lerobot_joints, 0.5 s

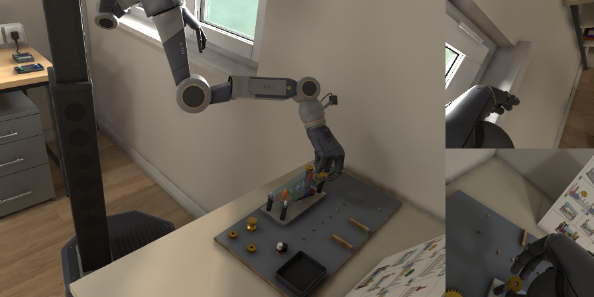R joints 44 28 -28 65 -20 -71 64, 488 -504 91, 0 0 -100, 22 -98 0, 21, tips 16 29 124, 23 65 125, 6 65 125, -9 40 62, -21 40 56. L joints -92 -39 77 137 34 -93 20, 315 178 252, -16 6 -98, -92 34 17, 96, tips 15 12 123, 21 -106 124, 4 -106 125, -13 -107 122, -28 -104 102. Torso joints 733. Base. Camera -163 -1142 671, 39 76 -53, 91 -41 8
{"right_j1.pos": 44.4, "right_j2.pos": 27.7, "right_j3.pos": -28.0, "right_j4.pos": 65.0, "right_j5.pos": -19.7, "right_j6.pos": -71.3, "right_j7.pos": 63.6, "right_grip.pos": 22, "right_thumb_x.pos": 16.0, "right_thumb_y.pos": 29.0, "right_thumb_z.pos": 124.3, "right_index_x.pos": 23.4, "right_index_y.pos": 64.9, "right_index_z.pos": 124.5, "right_middle_x.pos": 5.8, "right_middle_y.pos": 65.1, "right_middle_z.pos": 124.6, "right_ring_x.pos": -9.3, "right_ring_y.pos": 39.9, "right_ring_z.pos": 61.8, "right_little_x.pos": -21.3, "right_little_y.pos": 39.8, "right_little_z.pos": 55.7, "left_j1.pos": -91.6, "left_j2.pos": -39.0, "left_j3.pos": 76.9, "left_j4.pos": 136.7, "left_j5.pos": 34.0, "left_j6.pos": -92.6, "left_j7.pos": 19.7, "left_grip.pos": 100, "left_thumb_x.pos": 15.0, "left_thumb_y.pos": 12.1, "left_thumb_z.pos": 123.1, "left_index_x.pos": 21.1, "left_index_y.pos": -105.7, "left_index_z.pos": 124.2, "left_middle_x.pos": 4.0, "left_middle_y.pos": -106.2, "left_middle_z.pos": 125.3, "left_ring_x.pos": -12.5, "left_ring_y.pos": -106.9, "left_ring_z.pos": 121.6, "left_little_x.pos": -28.1, "left_little_y.pos": -104.4, "left_little_z.pos": 102.2, "t1.pos": 733.4, "forward.pos": 0.0, "left.pos": 0.0, "turn_left.pos": 0.0}

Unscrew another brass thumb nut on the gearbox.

{"right_j1.pos": 30.1, "right_j2.pos": 42.5, "right_j3.pos": -19.1, "right_j4.pos": 40.9, "right_j5.pos": -23.4, "right_j6.pos": -90.2, "right_j7.pos": 103.9, "right_grip.pos": 23, "right_thumb_x.pos": 15.0, "right_thumb_y.pos": 27.8, "right_thumb_z.pos": 124.2, "right_index_x.pos": 23.5, "right_index_y.pos": 65.7, "right_index_z.pos": 125.1, "right_middle_x.pos": 5.8, "right_middle_y.pos": 65.0, "right_middle_z.pos": 124.6, "right_ring_x.pos": -9.3, "right_ring_y.pos": 39.9, "right_ring_z.pos": 63.8, "right_little_x.pos": -21.3, "right_little_y.pos": 39.7, "right_little_z.pos": 58.2, "left_j1.pos": -91.2, "left_j2.pos": -39.1, "left_j3.pos": 76.6, "left_j4.pos": 137.0, "left_j5.pos": 34.0, "left_j6.pos": -92.6, "left_j7.pos": 19.8, "left_grip.pos": 100, "left_thumb_x.pos": 15.0, "left_thumb_y.pos": 12.1, "left_thumb_z.pos": 123.1, "left_index_x.pos": 21.1, "left_index_y.pos": -105.7, "left_index_z.pos": 124.2, "left_middle_x.pos": 4.0, "left_middle_y.pos": -106.2, "left_middle_z.pos": 125.3, "left_ring_x.pos": -12.5, "left_ring_y.pos": -106.9, "left_ring_z.pos": 121.6, "left_little_x.pos": -28.1, "left_little_y.pos": -104.4, "left_little_z.pos": 102.2, "t1.pos": 733.3, "forward.pos": 0.0, "left.pos": 0.0, "turn_left.pos": 0.0}
